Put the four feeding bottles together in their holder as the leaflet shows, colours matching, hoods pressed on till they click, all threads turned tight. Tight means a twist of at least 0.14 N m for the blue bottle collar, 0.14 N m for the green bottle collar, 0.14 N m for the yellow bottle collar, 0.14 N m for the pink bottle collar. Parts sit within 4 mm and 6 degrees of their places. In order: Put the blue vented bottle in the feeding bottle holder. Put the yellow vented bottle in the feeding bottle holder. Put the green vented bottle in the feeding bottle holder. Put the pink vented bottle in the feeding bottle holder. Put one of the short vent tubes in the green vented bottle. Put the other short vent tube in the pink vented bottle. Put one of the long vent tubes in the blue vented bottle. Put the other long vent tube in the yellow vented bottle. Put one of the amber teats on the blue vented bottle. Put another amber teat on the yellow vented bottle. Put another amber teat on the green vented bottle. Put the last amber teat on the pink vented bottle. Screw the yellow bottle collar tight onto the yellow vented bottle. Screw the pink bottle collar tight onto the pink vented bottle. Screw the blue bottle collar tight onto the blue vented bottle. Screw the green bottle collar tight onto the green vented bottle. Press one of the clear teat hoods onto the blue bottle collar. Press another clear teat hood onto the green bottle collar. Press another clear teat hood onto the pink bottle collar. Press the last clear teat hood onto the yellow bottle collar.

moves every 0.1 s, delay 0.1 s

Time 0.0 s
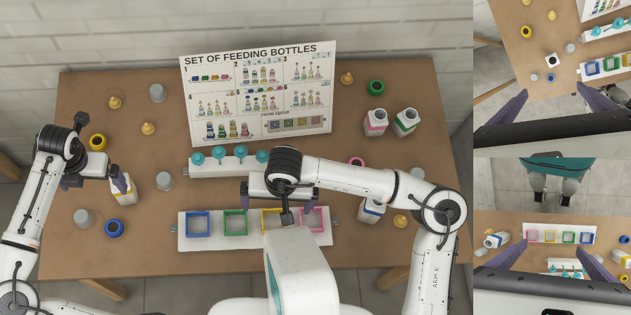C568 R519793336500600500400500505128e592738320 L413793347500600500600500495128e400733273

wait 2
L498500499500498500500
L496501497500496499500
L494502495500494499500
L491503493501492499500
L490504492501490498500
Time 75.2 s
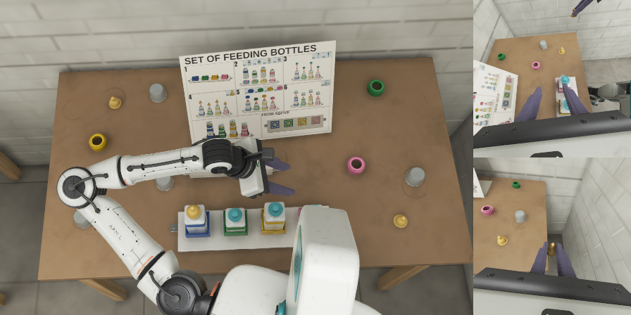C568 R659830329508570571599500488021e651778206 L528804357561579508515499401054e414764338

hold
L500500500
hold
hold
R487498502500499500500 L485504509500501502500
R473495504500497500500 L469509519499503505500
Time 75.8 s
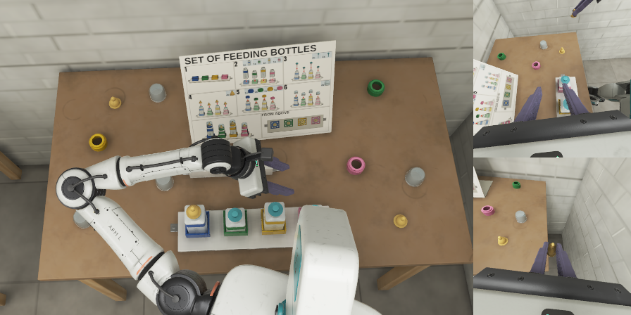C568 R659830329508570571599500489021e651778207 L527804357561579508514499401054e414764337

R458492506500494500500 L458512527499505507500
R448491507500491500500 L452514531499506510500
R443490508500489500500 L448515532500507512500
R442490508500487501500 L447516531500508514500
R441490507499486501500 L447516532500508515500e504496504
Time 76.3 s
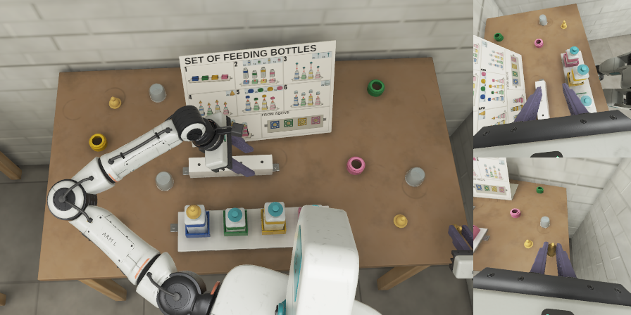C568 R635825333499570571600500501021e654777211 L504810371549587502505499400054e409768332

R441490508500486500500 L447515533501509516500
R441490508500485500500 L446514534502509517500
R441490507500484501500 L446515533502509518500
R441490507500484501500e507488542 L446515534503510518500
R441490507500484500500e505483548 L446514535504510518500
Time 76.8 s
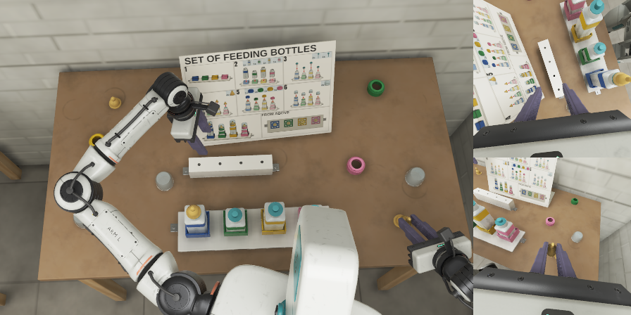C568 R602820337480571568596500529021e659774229 L475819389522598496488499401054e412767335

R441489506500483500500 L446514535505510518500
R441489505500483501500 L446514535505510518500e508496507
R441489506500484501500 L446512536506510517500
R441489506501485500500 L446511537507510516500
R442490506501485500500 L446513537507510516500
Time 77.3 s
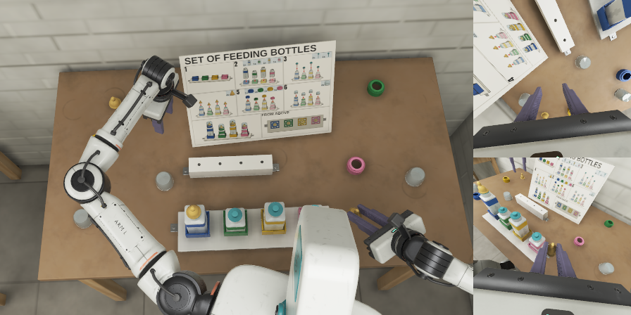C568 R569814340460571558582500557021e659764259 L445826408490600502469499405054e416766340

R442490506500485501500e477486551 L447512538508510515500
R442490506500486501500e472486550 L448512537508509514500
R443491506501487501500e468487546 L449513537507508513500
R444497505500489501500e465493544 L452518536507508512500
R448505505500491500500e465501541 L457523533507507510500
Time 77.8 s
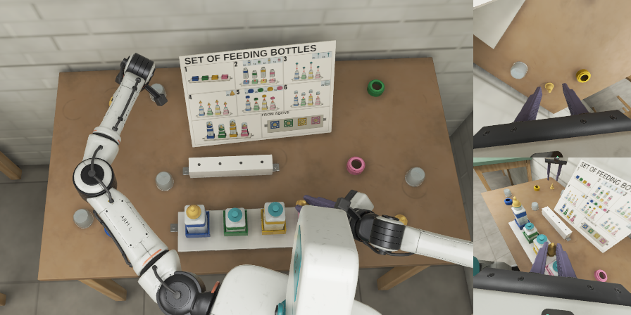C568 R536808343446571545564500577021e644756288 L415834427467593517453499412054e420769343

R463514504501493501500e475508528 L470526523506505507500
R481519503501496501500 L485525513504503505500
R494514501500498501500 L495515506503502503500
hold
hold
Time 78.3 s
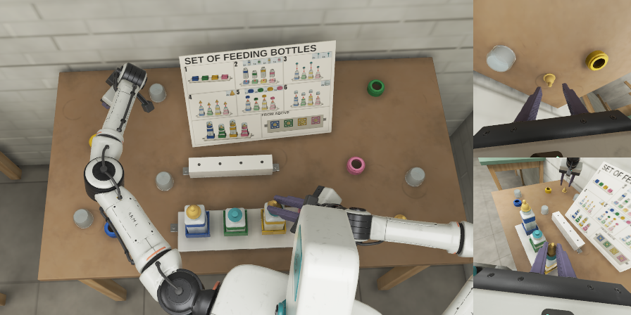C568 R519815345440571538554501584021e632759302 L401847437458587527446500416054e423775346

L500499501
hold
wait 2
R502502501 L500507504
R504505501 L500515507
R503506501 L498519507
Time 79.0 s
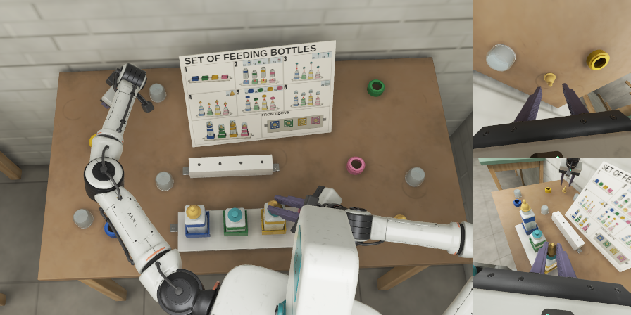C568 R519815345440571538554500584021e633760302 L401847438458587527446500416054e423775346

R502505501500500500510 L495519505
R501503500500500500509 L494518503
R500502500 L495516503
L498509502
hold
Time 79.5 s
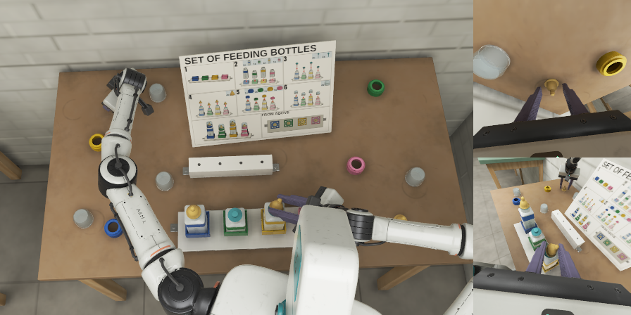C568 R521817345440571538554500584031e633761302 L399857441458587527446500416054e429781350

R500501500
hold
R500502500
R500503500
R500504500
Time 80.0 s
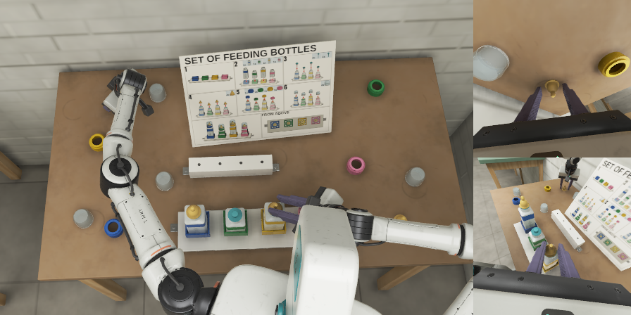C568 R521818345440571538554501584030e633762302 L399858441458587527446500416054e429782350

R500504500
hold
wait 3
R500500500500500500524 L500500500500500500464
hold
hold
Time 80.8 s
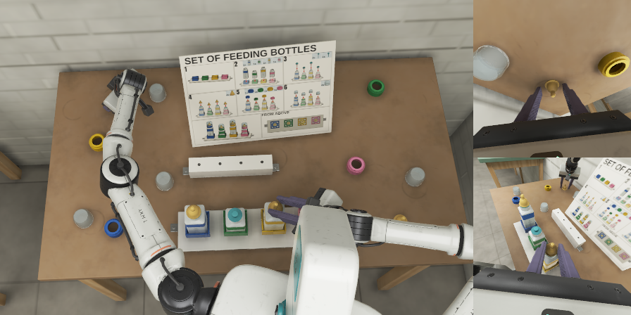C568 R521819345440571538554501584030e633763302 L399858441458587527446500416054e429782350

hold
hold
hold
hold
hold
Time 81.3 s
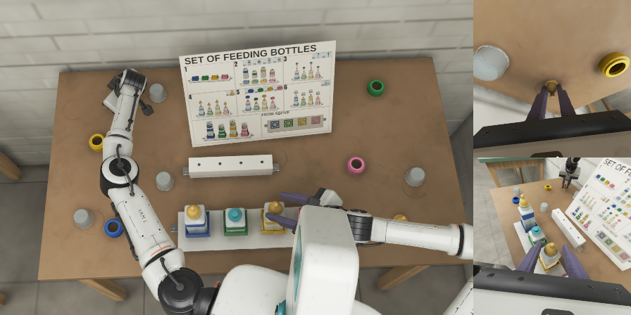C568 R521819345440571538554501584054e633763302 L399858441458587527446500416024e429782350

R500493500 L502494498
R500481500 L505482495
R506473500500500499500 L512475487500500500493
R514472500499500498500 L522477477
R521475501498500497500 L529480470
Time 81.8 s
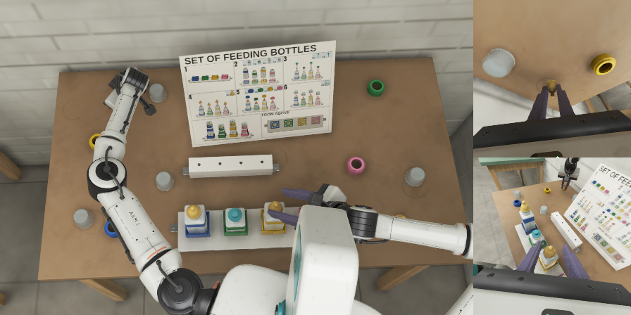C568 R522811345441571538554500584054e634759300 L403850437458587528446500416022e424777346

R532490502497500495500e514490482 L534483464e479486481
R543506502496500492500 L539485460
R546517502494500491500 L541485457
R545523502493500490500 L541485457
R545525501493500489500 L541486458
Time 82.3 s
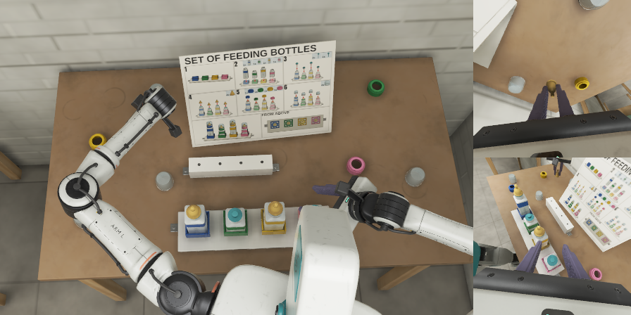C568 R543811346451581532554500584054e642756291 L424841416458586528445501416021e411772335

R545525501493500489500 L541486458
R545525501493500488500 L541486457
R545525501492501488500 L541486457e505493505
R545524501492501488500e501499497 L542486458e510491511
R545524501493500488500 L542486458e515492515
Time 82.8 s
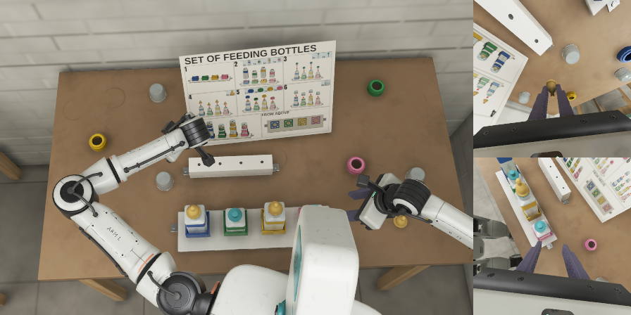C568 R568825347469593519555501584054e647759286 L446832392458586528445501416021e410770334

R545523501493500488500 L542486458e519490518
R546524501493500488500 L542486457e525487521
R545524501494500489500 L542486457e530478522
R544523501494500490500 L542486458e537461520
R543522501495500491500 L542486457e545450516
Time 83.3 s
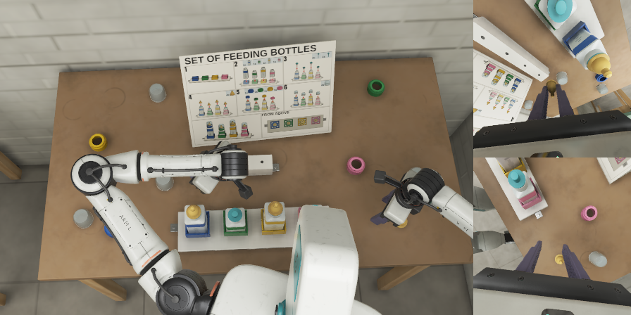C568 R591837347488599508554500584054e648761285 L467825371458586528445501416021e421762343

R540520502496500492500 L542487457e552449511
R532516501497500494500 L542492457e556460510
R522512501 L540499459e557476510
R511506501500500498500 L529511470
R503501500 L517520482
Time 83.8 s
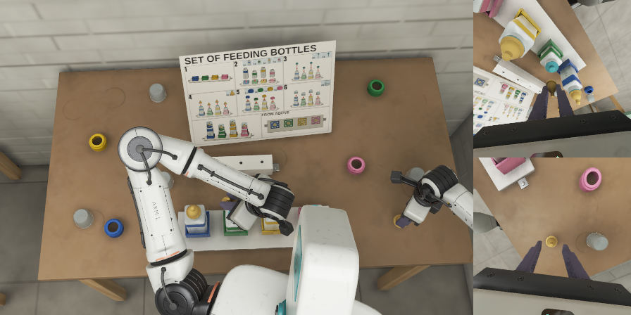C568 R611847348500600500554500584054e648764284 L491820347458586528445501416021e449740350

L507516492
hold
hold
hold
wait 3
R499508499 L500505500
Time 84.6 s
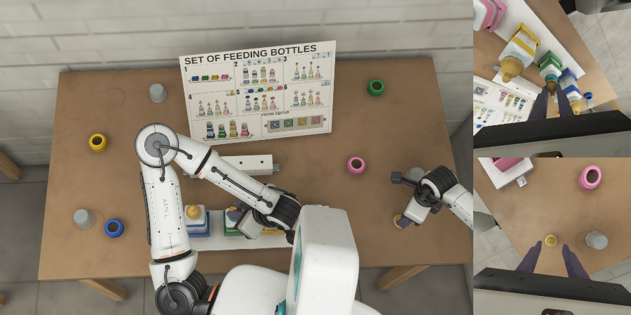C568 R611847348501600501554499584054e649764284 L494825344458587527446500416021e457741353

R499516498 L499510500500500501510
R499520499 L499508500500500501509
R499520500
R500519500
R500516500 L500501500
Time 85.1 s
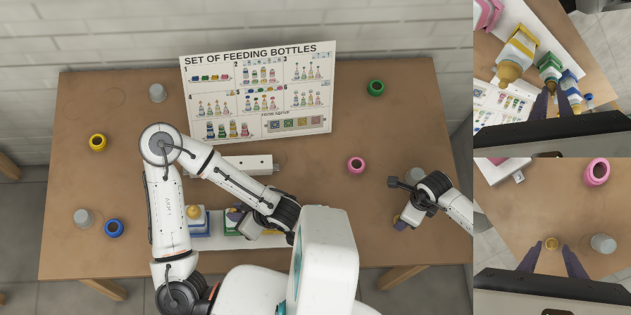C568 R611855347501600500554499584054e648767286 L494828344457586527446500416021e458743354

R500509500
R500503500 L500501500
L500503500
L500503500
L500503500
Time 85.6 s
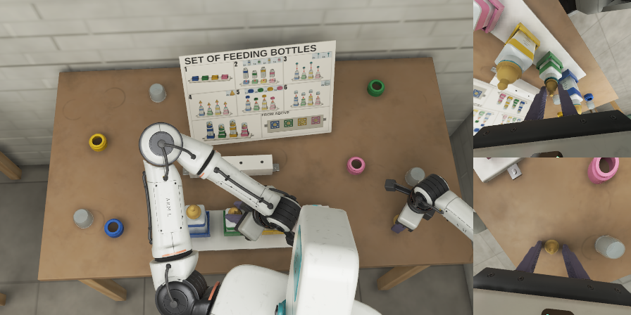C568 R611860347501600500554499584054e648770286 L494829344457586527446500416030e458743354

L500503500
L500502500
hold
hold
R500500500500500500464 L500500500500500500524
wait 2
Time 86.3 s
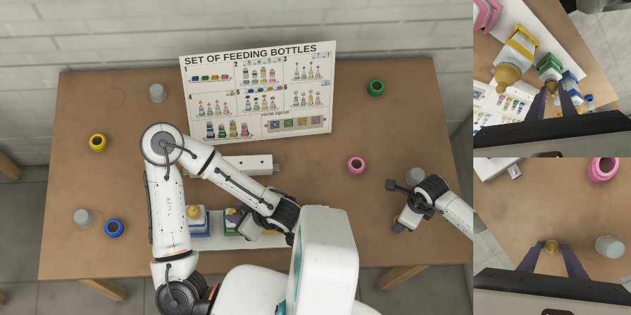C568 R611860347501600501554499584054e648770286 L494830344458586527446500416030e459744354

hold
hold
hold
R500498500 L500497500
R499491500 L500483500
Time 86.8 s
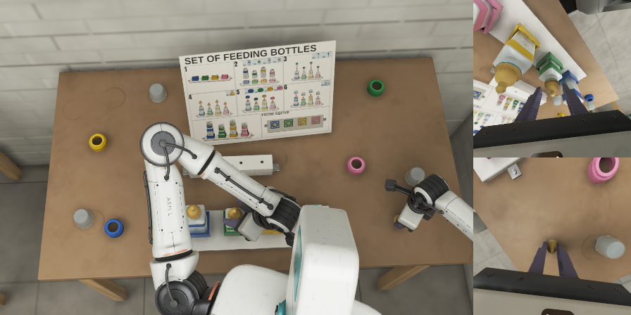C568 R611860347501600501554499584025e648770286 L494830344458586527446500416054e459744354

R496482500 L498466502500499499500
R485475500500500500492 L490455509500494499500e472473479
R474472499499500500504 L481455517499488498521e463471472
R467473499 L471472526498482496500e455492478
R462475500 L462493534498477495500e453514487
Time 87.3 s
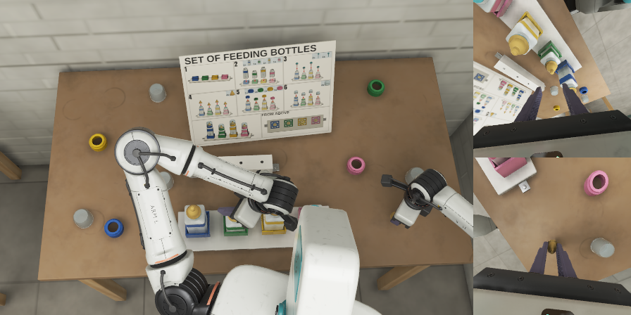C568 R605849347501600500554499584022e647765287 L490812348457588522454500411054e447734346

R460477499500500500504 L458509538498473495500e457525491
R459477499500501501500 L459517537499470495500e463527492
R459478499 L460520537501468494500e470527492
R459478500 L460521538502467494500e475524492
R459479499 L458522536502465494500e478521491
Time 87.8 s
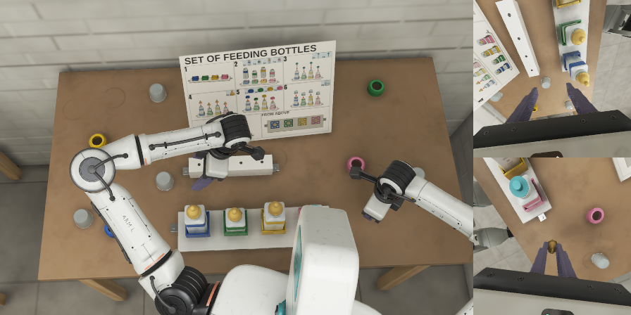C568 R585837347500600500555499584021e637757297 L470814365462593500499499400075e424746340

R459478499 L457521534503464493500
R459479499 L456521532505464494500
R459481500e471486515 L454522530506464495500
R459488500 L451522526507464495500
R461496499 L448521523507464496500
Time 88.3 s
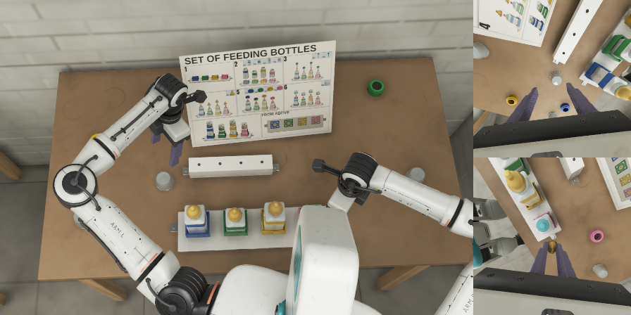C568 R562825346500600500555500584021e622750306 L447825384482597484562498422075e413757334

R474507499 L447521521507465497500e486521488
R488514500 L447521520507466499500e489520490
R496511500 L446521520507468500500e493515493
R499503500 L445521520507471500500e498508499
L446522519507474501500e502504505
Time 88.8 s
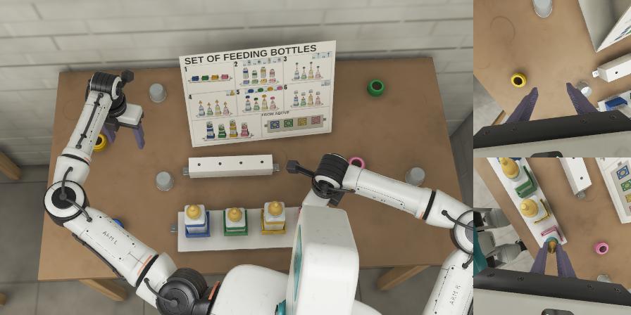C568 R547827346500600500555500584021e613751311 L415838397500600491599498483075e407767329

L449523519506477502500e506507508
L461524515504483502500e509509512
L475523509503489502500e507507509
L488514505502495502500
L496505502
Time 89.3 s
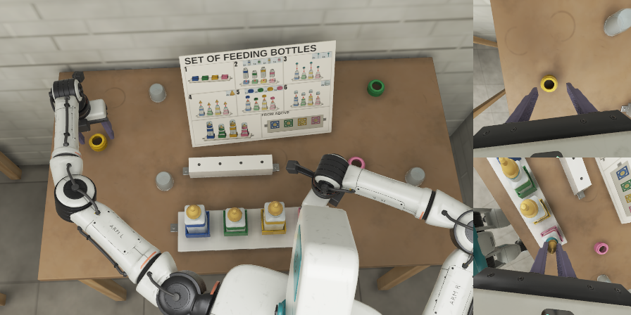C568 R547827346500600500555500584021e613751311 L392850405502600499598499520075e410770334

hold
hold
hold
hold
hold
R500506500 L499509500
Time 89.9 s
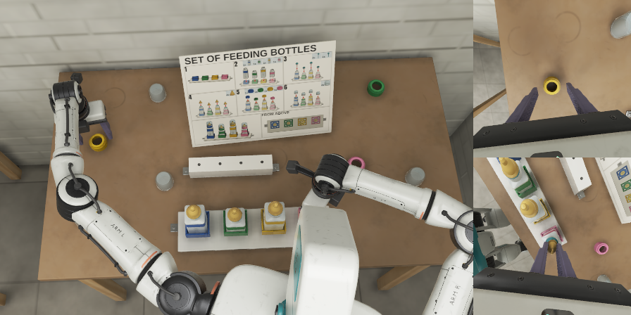C568 R547827346500600500555500584021e613751311 L391851405500600500598500521075e410771334

R500510500500500500510 L499518501
R500508500500500500509 L500521501
L500518500
L500510500
R500500500
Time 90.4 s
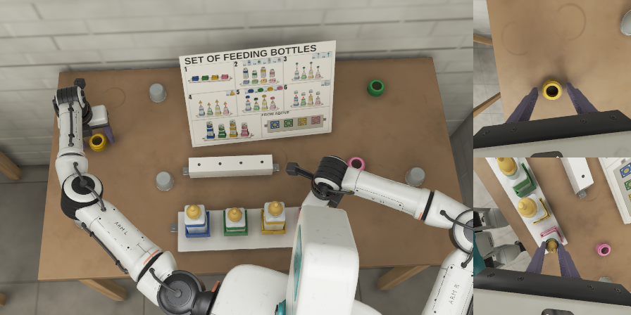C568 R547830346500600500555500584031e613752312 L391859406500600500598500521075e412774336

R500501500 L500500500
hold
R500502500
R500504500
R500504500
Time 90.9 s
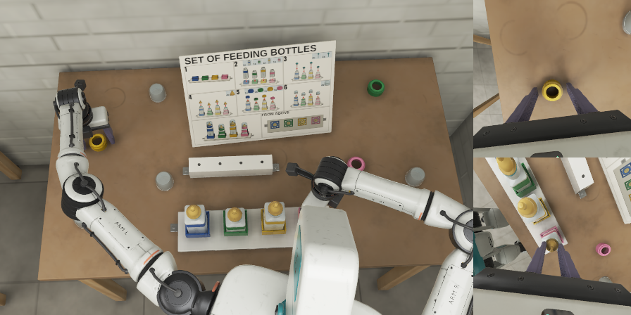C568 R547830346500600500555500584030e613752312 L391860406500600500598500521075e412774336

R500503500
hold
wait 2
R500500500500500500524 L500500500500500500468
hold
hold
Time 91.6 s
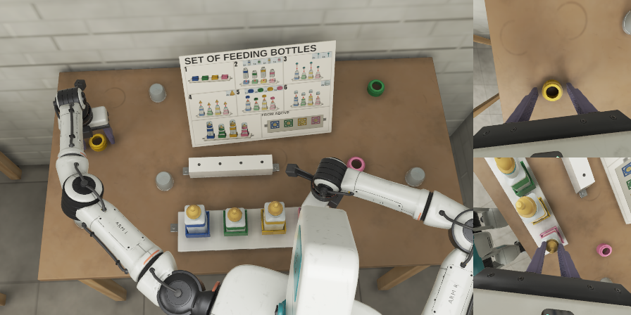C568 R547832346500600500555500584030e613753312 L391860406500600500598500521075e412774336

hold
hold
hold
hold
hold
R500491500 L500497500
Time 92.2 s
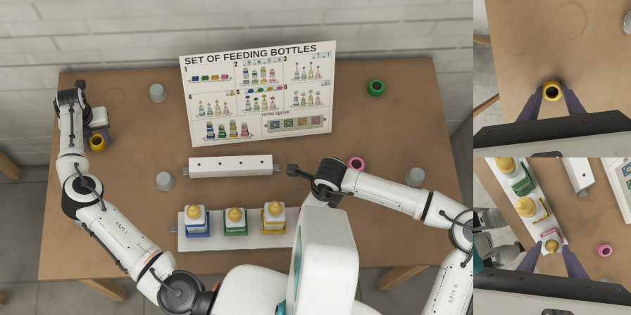C568 R547832346500600500555500584054e613753312 L391860406500600500598500521050e412774336

R500475500 L500493500500500500490
R500459500 L500487500
R500449500 L500483500
R500450499 L500483500
R500460499 L500486500
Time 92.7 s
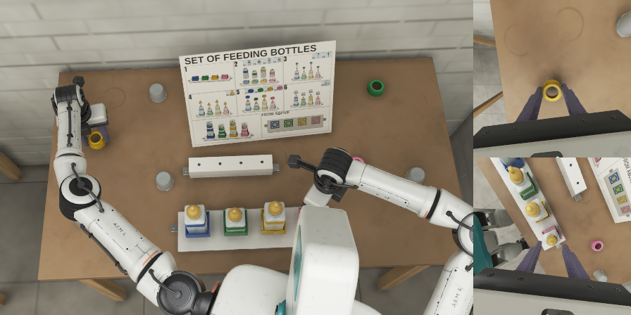C568 R547815346500600500555500584054e613746309 L391855406500600500598500521050e411773335

R500475500 L500491500
L500496500
R500499500
hold
hold
